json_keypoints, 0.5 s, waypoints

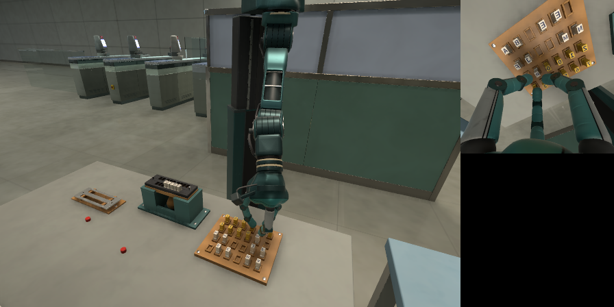R 549 -268 73, -5 -5 -100, -97 24 4, 20, tips 0 -18 152, 16 9 152, -16 9 153. Base. Camera 938 -493 486, -85 30 -43, 33 94 2
{"arm": {"points": [554.7, -261.8, 192.3, 567.9, -273.0, 71.9, 529.4, -263.5, 73.3], "thumb": [0.0, -18.1, 152.1], "index": [15.6, 9.0, 152.3], "middle": [-15.9, 9.2, 153.0]}, "base": [0.0, 0.0, 0.000]}

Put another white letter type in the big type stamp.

{"arm": {"points": [555.0, -262.1, 159.4, 568.1, -273.2, 39.0, 529.9, -263.7, 40.4], "thumb": [0.0, -17.8, 152.2], "index": [15.8, 8.9, 152.2], "middle": [-15.9, 9.4, 152.9]}, "base": [0.2, 0.0, 0.000]}
